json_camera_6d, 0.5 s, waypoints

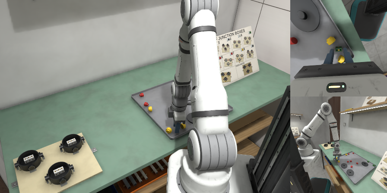R 148 146 1121, 0 80 61, 5 61 -79, 31. Base. Camera 824, 0 -80 -60
{"arm": {"position": [0.148, 0.146, 1.121], "rotation": [0.999, -0.032, 0.043, 0.053, 0.605, -0.794], "gripper": 0.031}, "base": [0.000, 0.000, 0.000]}

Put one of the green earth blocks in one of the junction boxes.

{"arm": {"position": [0.148, 0.153, 1.125], "rotation": [0.999, -0.026, 0.036, 0.044, 0.607, -0.793], "gripper": 0.000}, "base": [0.000, 0.000, 0.000]}
